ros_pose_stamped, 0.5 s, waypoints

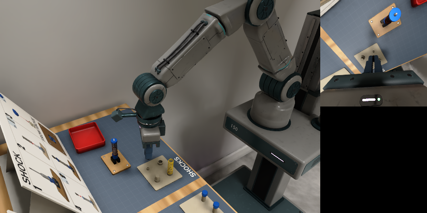R 595 -53 923, 0 0 -100, -44 -90 0, 5. Base. Camera 942 448 1517, -50 -65 -57, -81 59 4
pose: {position: {x: 0.5951, y: -0.0532, z: 0.9229}, orientation: {x: -0.974, y: 0.229, z: -0.001, w: 0.001}}
gripper: {position: 0.0047}
base: {forward: 0.0000, left: 0.0000, turn_left: 0.000}

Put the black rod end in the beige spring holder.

pose: {position: {x: 0.5947, y: -0.0522, z: 0.8948}, orientation: {x: -0.974, y: 0.228, z: -0.001, w: -0.002}}
gripper: {position: 0.0000}
base: {forward: 0.0001, left: 0.0000, turn_left: 0.000}
